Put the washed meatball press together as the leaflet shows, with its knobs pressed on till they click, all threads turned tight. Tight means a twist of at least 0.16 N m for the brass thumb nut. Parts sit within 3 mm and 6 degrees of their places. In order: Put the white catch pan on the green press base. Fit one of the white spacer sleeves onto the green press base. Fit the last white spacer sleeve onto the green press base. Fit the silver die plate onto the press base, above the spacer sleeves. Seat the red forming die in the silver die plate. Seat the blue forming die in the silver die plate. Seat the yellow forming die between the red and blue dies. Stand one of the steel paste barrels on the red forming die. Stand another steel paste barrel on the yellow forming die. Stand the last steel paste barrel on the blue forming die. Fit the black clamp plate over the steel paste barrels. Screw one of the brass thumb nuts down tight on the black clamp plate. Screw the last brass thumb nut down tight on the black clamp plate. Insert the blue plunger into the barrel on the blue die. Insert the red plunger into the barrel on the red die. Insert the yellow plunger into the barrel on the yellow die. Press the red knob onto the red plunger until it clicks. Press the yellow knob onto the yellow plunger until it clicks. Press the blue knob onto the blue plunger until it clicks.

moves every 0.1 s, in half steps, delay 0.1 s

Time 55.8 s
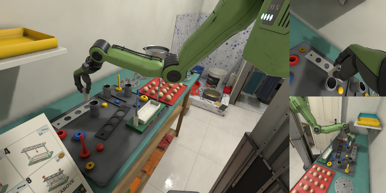C533 R441594402502600497413503550013t515532624i524560626m507561625r490543556e533556386

R580438535500532497500
R583440529502530499500
R585440523502530499500
R585442515503528500500
R582446508503526500500
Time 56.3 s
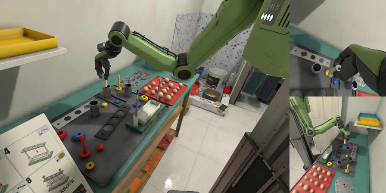C533 R463578410502600497430503571013t514532624i524559625m506561625r490543556e546558398

R574454504503522500500
R564462501503518500500
R553470500503516500500
R544476499503512500500
R529484498502508499500
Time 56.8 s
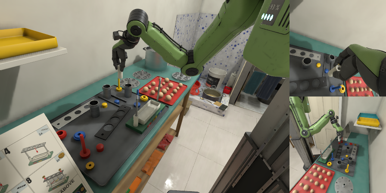C533 R480568410500600499443500582013t514532624i524559625m506561625r490543556e556556406

R514492499t503516495i498492498m500492497
hold
Ri498492497
hold
B498500495
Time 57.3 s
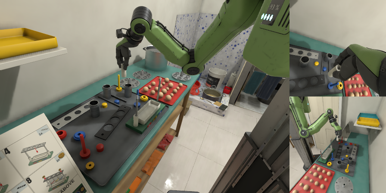C533 R482566410501600500445500584013t515532624i524560626m506561625r490543556e558556407

B491500482
B481501464
R507498502 B473501449
B468501443
B467501442
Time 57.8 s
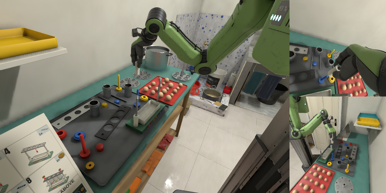C533 R507566424501600500458500591013t515532624i524560625m506561625r490543556e580556410

B471501447
B478501458
B488500476
R494502501500500500500
R493502500
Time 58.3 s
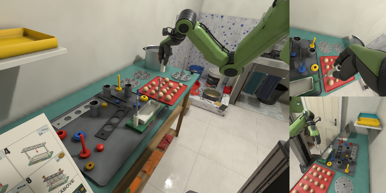C533 R530566432500600500469500595013t515532624i524560625m506561625r490543556e601556409

hold
hold
hold
R503498500
hold
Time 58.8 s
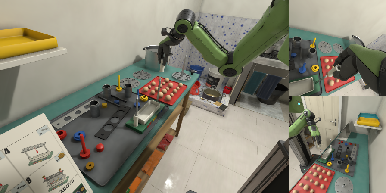C533 R529566432500600500469500595013t515532624i524560625m506561625r490543556e601556409

hold
hold
hold
R501508498500496500500
R500518497502492501500
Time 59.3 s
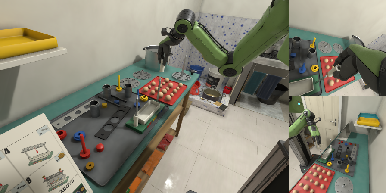C533 R529566432500600500469500595013t515532624i524560625m506561625r490543556e601556409

R498526496502490501500
R500526497502488501500
R500524497503490500500
R500520497502492501500
R500512497
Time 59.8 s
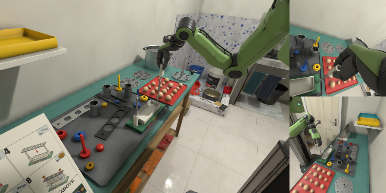C533 R529572432500600502461498592013t515532624i524560625m506561625r490543556e606557408

R500504497500498500500
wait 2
R500500500
R500504500
R500508500500498500500
R500512500
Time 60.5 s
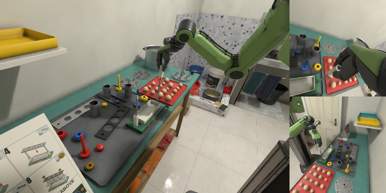C533 R529574432500600502459498591013t515532624i524560625m506561625r490543556e607557407

R500512500500498500500
R500512500500496500500
R500512500
R500512500500498500500
R500512500500498500500
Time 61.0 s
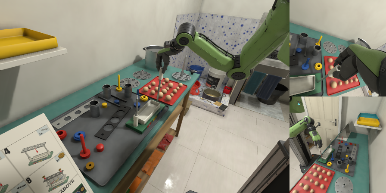C533 R529577432500600502457498590013t515532624i524560625m506561625r490543556e609557406

R501512498500496500500
R501510498
hold
hold
hold
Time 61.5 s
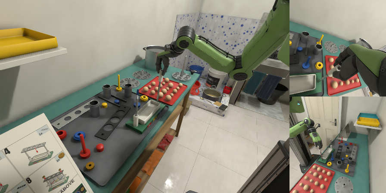C533 R529580432500600502455498589013t515532624i524560625m506561625r490543556e610558406

R500512500499502502500t502514496i499493498
R500524500498502506500t502512496i499494498m500493496
R503530500496506509500t501510497m500493497
R503528500495510514500t501510497i499495498m500494497
R502528501494512515500t501510497i500496499m499495498
R503530502494512515500
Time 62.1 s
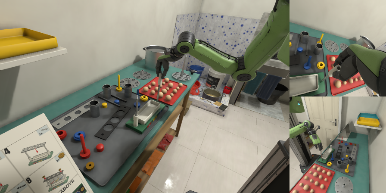C533 R529585432493600499459498591014t515531624i524560625m507561625r490543556e614558404

R503532500494510515500t501509498
R503534500494508515500m500496499
R503534500494506518500
R504536501494504518500
R504536501494504518500
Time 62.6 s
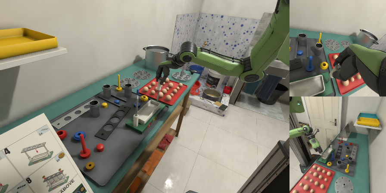C533 R529593432479598495467498595015t515531625i525560626m506561625r490543556e621557403

R504538501494502518500
R503542500495498516500
R502548501495496514500
R502554501497494508500t501510497i498495498m500495498
R500554500499492504500
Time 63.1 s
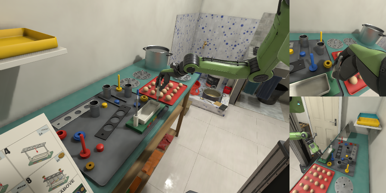C533 R530604432465593490468498595015t515531625i525560626m506561625r490543556e628556401

R498550499499492502500
R500544500500494500500t501511497i499494498
R500534500500494500500
R500524500
hold
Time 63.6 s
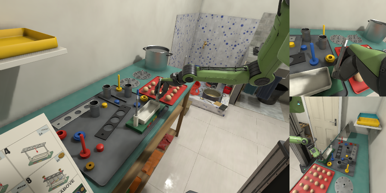C533 R529616432465593487462498592014t515531624i524560625m506561624r490543556e627559397

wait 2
R500502500
Rt501508498i499496499m500497499
Rt500503500i500499500m500499500
Rt500499500i500501500m500501500
Rt500498500i500502500m500502500
Rt500497500i500503500m500503500
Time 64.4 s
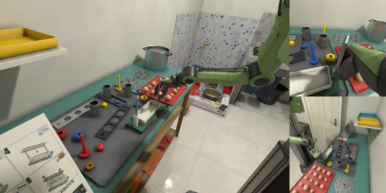C533 R530617432465593487461498592016t515530625i524561626m506561625r490543556e627559397

Rt500496500i500504500m500504500
Rt500489500i500513500m500512501r500498504
Rt500487500i500515500m500514501r500499505
Rr500499505
Rr500499506
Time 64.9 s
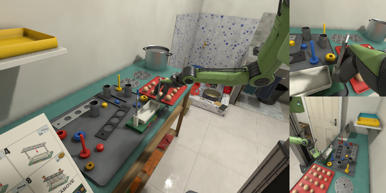C533 R530618432465593487461498592038t515520625i524573626m506573625r490542559e627559397

Rt500499500
Rr500499504
hold
Ri499500500
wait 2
R500496500
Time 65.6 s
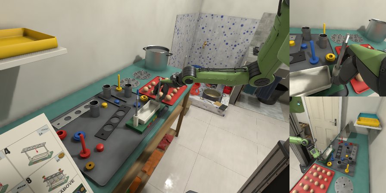C533 R529618432465593487461498592048t515515625i523578626m506578626r490540566e627559397

R500484500500502500500
R500466500500504500500
R498446499500508500500
R498430499500510500500
R500416497500514500500
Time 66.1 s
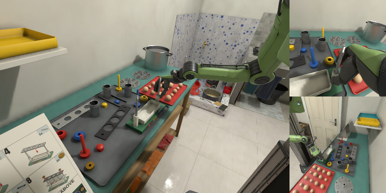C533 R529609432464593488465498594048t515515625i523578626m506578626r490540566e628558399

R500406497500518500500
R500406497500520500500
R500412497500520500500
R501422498500520500500
R501432498500518500500
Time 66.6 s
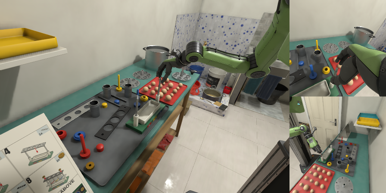C533 R530586432462592494481498598048t515515625i523578626m506578626r490540566e627554406

R498444499501514498500
R498458499501512498500
R500476497
R500492500500502500500
R500500500
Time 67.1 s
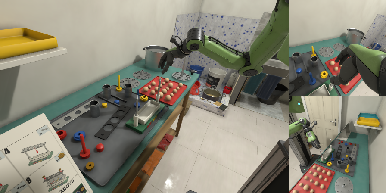C533 R530575432462593498491498600048t515515625i523578626m506578626r490540566e621554409

hold
B500500501
B500500509
B500500525
R498500499 B500500543
R497500498 B500500558
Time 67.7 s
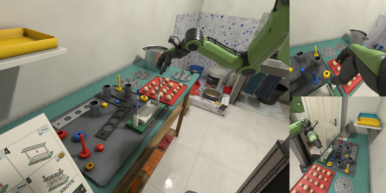C533 R525575428462593497487498599048t515515625i523578626m506578626r490540566e619554410

B500500566
R497498497 B500500571
R499498499 B500500569
B500500561
B500500549
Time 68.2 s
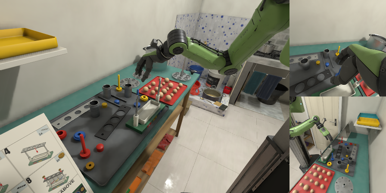C533 R501575405465593488464498593048t515515625i523578626m506578626r490540566e597554409

B501500533
R503500501 B501500516
B509500511
R502500503 B523500522
R496502500 B539501541
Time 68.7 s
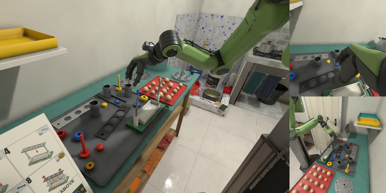C533 R491574394465592484455498589048t515515625i523578626m506578626r490540566e582554407

B550503555
R484506493 B554503559
B550503552
B538502540
B521501523
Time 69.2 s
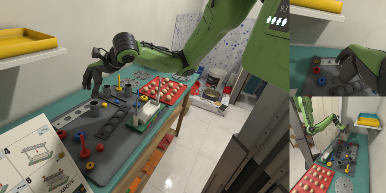C533 R453576368470593479440499580048t515515625i523578626m506578626r490540566e548554399

R512494504
R511496507
hold
R500500500
hold
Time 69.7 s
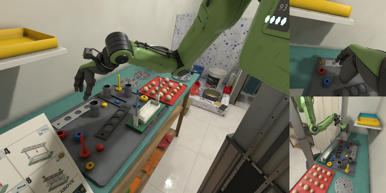C533 R451575365469593478438498579048t515515625i523578626m506578626r490540566e540554396

hold
hold
hold
hold
hold
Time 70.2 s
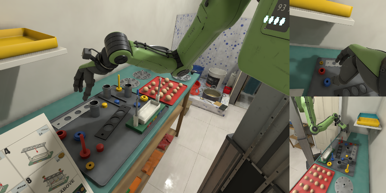C533 R451575365469593478438498579048t515515625i523578626m506578626r490540566e540554396

R480516509504498499500
R459532523507496495500
R445548537511496494500
R436556546512496491500
R434562553514494491500
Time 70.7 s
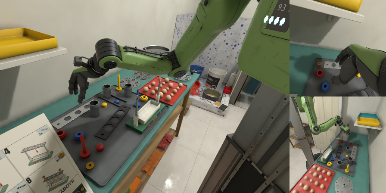C533 R443583370473595482436496577048t515515625i523578626m506578626r490540566e537554395

R436564559514494491500
R442568563514492491500
R445570567513492489500
R453572570512492487500
R460574572512492487500
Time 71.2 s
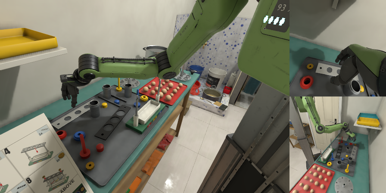C533 R427601386484598492431494572048t515515625i523578626m506578626r490540566e527554390

R470574570512490487500
R479570565512490487500
R489562557510490488500
R496554548509492488500
R502544540507492491500
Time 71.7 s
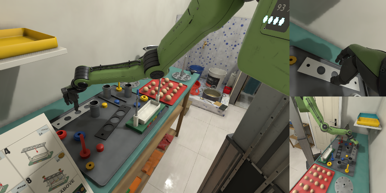C533 R422619402496600501424496565048t515515625i523578626m506578626r490540566e515552385

R505534530505494492500
R504518518
hold
hold
hold
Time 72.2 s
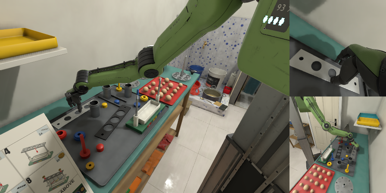C533 R422625407501600504422498562048t515515625i523578626m506578626r490540566e510551383

hold
hold
R501516502498500501500
R503530501497500503500
R502534499495500504500
R500524500
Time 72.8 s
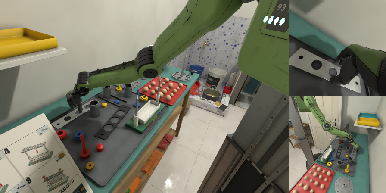C533 R423628408500600503422498563048t515515625i523578626m506578626r490540566e509550382

R500514500
hold
R503508501500500500500t501500500
hold
Rt502499500
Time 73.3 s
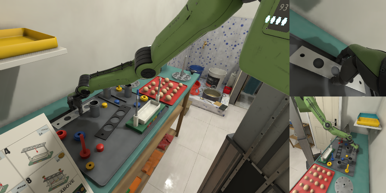C533 R422631407498600501422498562048t514515624i523578626m506578626r490540566e507550380

hold
R506506504
Rt503500500
Rm501500499
Rt501504501i500494500m500495500
hold
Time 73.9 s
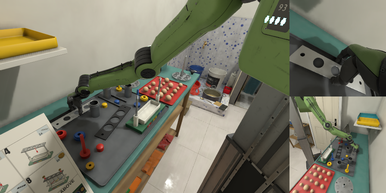C533 R422631407498600501422498562048t515516624i523578626m507579625r490540566e507550380

Rt500504500
Rt500505500i500502500m500499500
hold
Rt500505500
Rt500505500
Rt500505500
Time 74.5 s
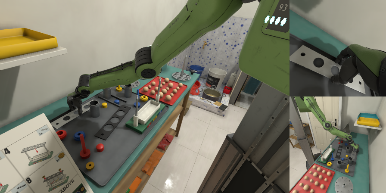C533 R422631407498600501422498562044t515518625i523576626m506578626r490540566e507550380

Rt500505500m500499500
Rt500506500
Rm500498499
Rt500506499m500498499
Rt500506499m500498499
Rm500499499
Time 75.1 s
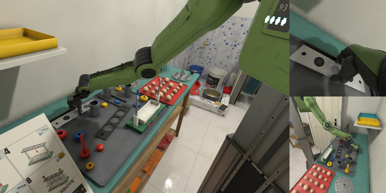C533 R422631407498600501422498562042t515522625i523577626m506581626r490540566e507550380

hold
Rm500499500
Rm500499500
Rm500499500
Rt501510498i500493499m500494499r500500499
Rt503526492i499485497m499485497r500500497
Rt505541482i498476494m499478493
Rt505542481m499477493r500500497
Rr500500497
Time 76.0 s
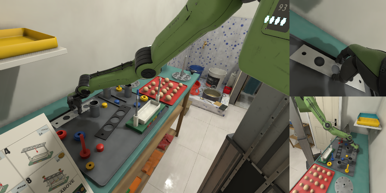C533 R422631407498600501422498562041t515524624i524577626m507582625r490540563e507550380

hold
Rr500500497
Rr500501497
hold
R505504502r500501497
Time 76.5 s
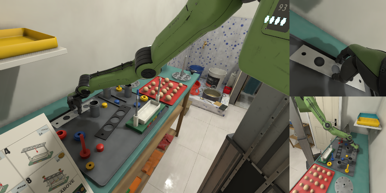C533 R422631407498600501422498562040t515525624i524577626m507582625r490541559e507550381

R504490501499504498500
R501472504500508500500
R493450511502508506500r500501499
R485436518504504511500
R474430528507498519500
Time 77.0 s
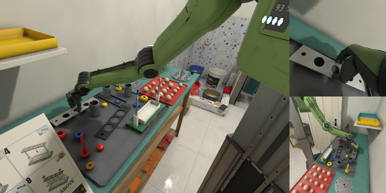C533 R422624409496600502425496566040t515525624i524577626m507582625r490542556e512550385

R466426536508490523500
R462422535511486526500
R464422530510484526500
R468422524509486524500
R474428516508486523500
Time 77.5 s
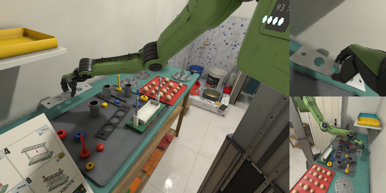C533 R413607417477597508422477559040t515525625i524577626m507582625r490543556e515547393

R478436510507486519500
R481446507505488515500
R486456503505490513500
R489466500503492509500
R496480501
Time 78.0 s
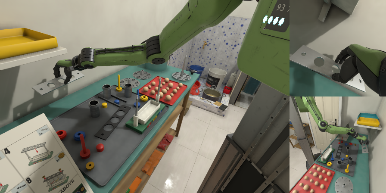C533 R407592420461591510421461548040t514525625i524577626m507582625r490543556e518543400

R498492501501498502500
hold
hold
B500500499
B500500493
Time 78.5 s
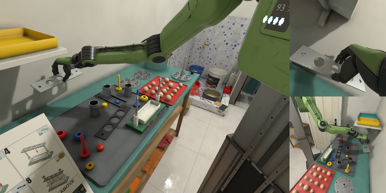C533 R406589420459590510421459546040t514525625i524577626m507582625r490543556e518542401

B500500483
B500500471
R505498502500500500500 B500500460
B500500450
R503498503 B500500441
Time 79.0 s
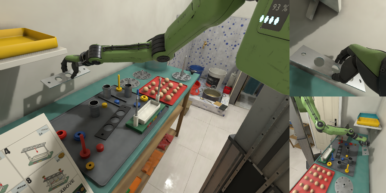C533 R414589432460590513425459552040t514525625i524577626m507582625r490543556e525542405

R503498501 B500500434
B501500428
B501500424
B501500418
R501498502 B501500416
